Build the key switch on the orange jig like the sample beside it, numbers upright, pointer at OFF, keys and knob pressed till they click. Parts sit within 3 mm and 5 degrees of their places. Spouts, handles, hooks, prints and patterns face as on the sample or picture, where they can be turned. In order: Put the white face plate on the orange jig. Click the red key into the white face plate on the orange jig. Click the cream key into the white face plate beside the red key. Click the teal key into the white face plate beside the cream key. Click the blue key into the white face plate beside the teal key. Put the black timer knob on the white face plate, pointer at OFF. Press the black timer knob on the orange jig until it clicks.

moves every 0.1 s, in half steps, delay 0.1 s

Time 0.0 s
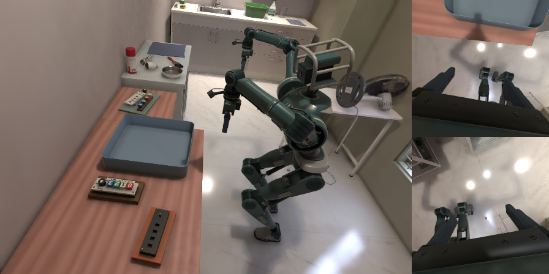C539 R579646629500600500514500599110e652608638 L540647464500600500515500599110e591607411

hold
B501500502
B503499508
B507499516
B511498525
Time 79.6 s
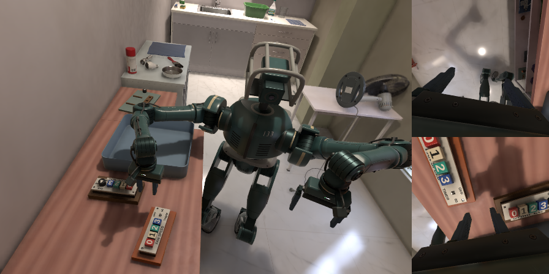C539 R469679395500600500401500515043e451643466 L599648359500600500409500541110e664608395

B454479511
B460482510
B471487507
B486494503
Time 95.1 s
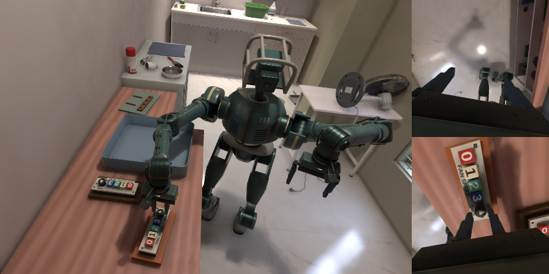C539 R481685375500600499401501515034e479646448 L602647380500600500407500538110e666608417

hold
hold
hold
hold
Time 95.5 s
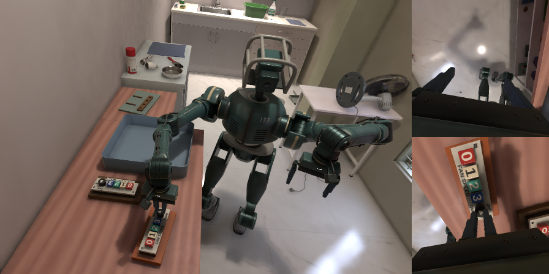C539 R481685375500600499401501515005e479646448 L602647380500600500407500538110e666608417

hold
hold
R498504501
R498510501
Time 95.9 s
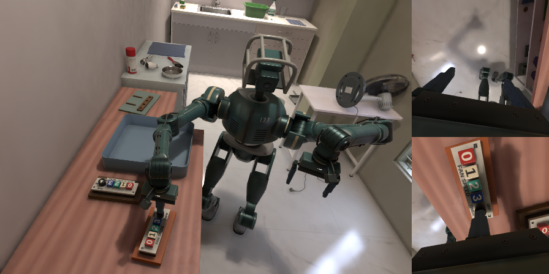C539 R481686375500600499401501515000e479646449 L602647380500600500407500538110e666608417

R500510500e497496499
R500508500
hold
hold
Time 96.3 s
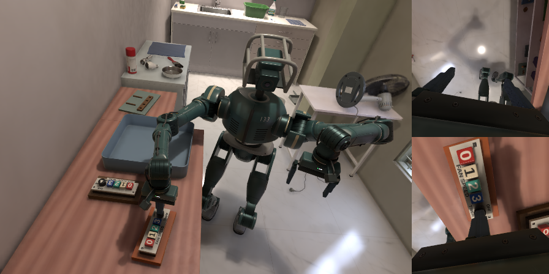C539 R481687375500600499401501515000e478646449 L603647380500600500407500538110e667607417

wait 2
R500516500
R500524500
R500532500
R500538500
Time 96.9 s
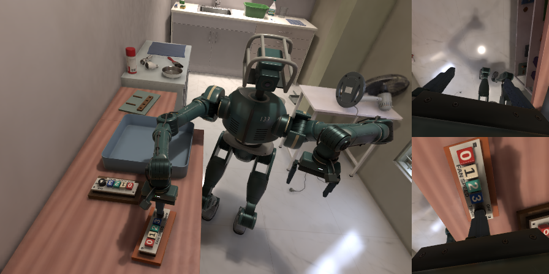C539 R481687375500600498401500515000e478646449 L603647380500600500407500538110e667607417

R502540499
R500542500
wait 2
R502520499
R501496497504500499540
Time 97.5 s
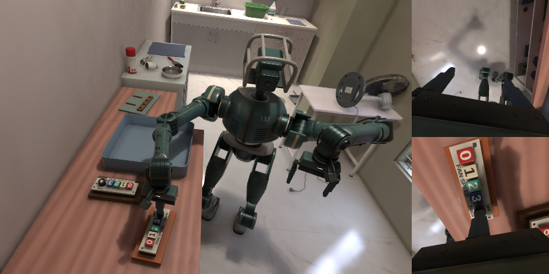C539 R481687375500600498401500515000e478646449 L603647380500600500407500538110e667607417

R502464499502500499540
R500432500500500500540
R500420500500500500540
R499428498500500500540
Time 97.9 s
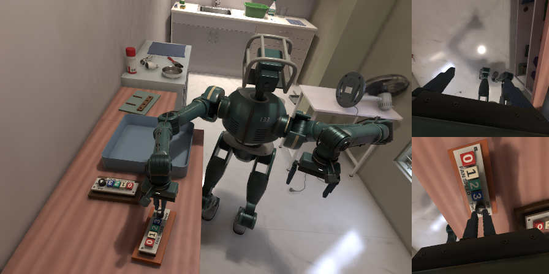C539 R481677375500600499401500515021e482640447 L603647380500600500407500538110e667607417

R500442500500500500535
R500458500
R500478500
hold
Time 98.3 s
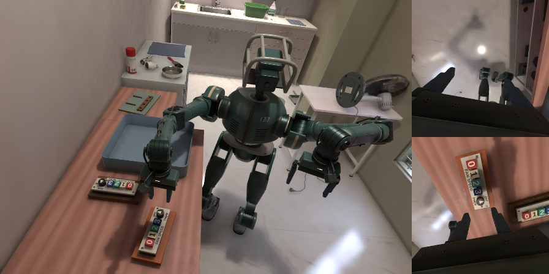C539 R481666375500600499401501515060e486634446 L603647380500600500407500538110e667607417

hold
hold
hold
hold
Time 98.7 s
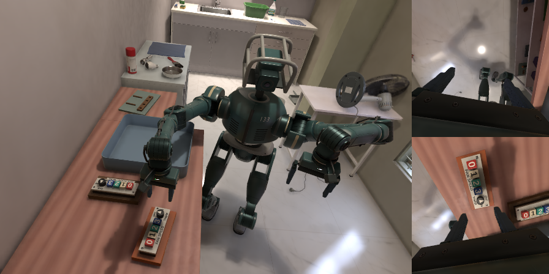C539 R481666375500600499401500515060e486634446 L602647380500600500407500538110e667607417

hold
hold
hold
hold
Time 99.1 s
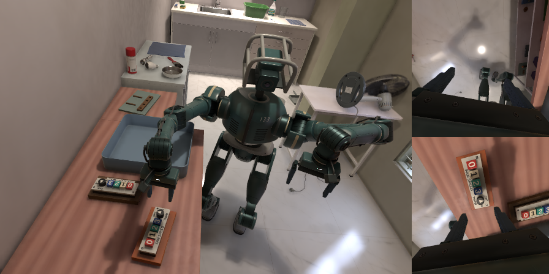C539 R481666375500600499401500515060e486634446 L602647380500600500407500538110e667607417

done
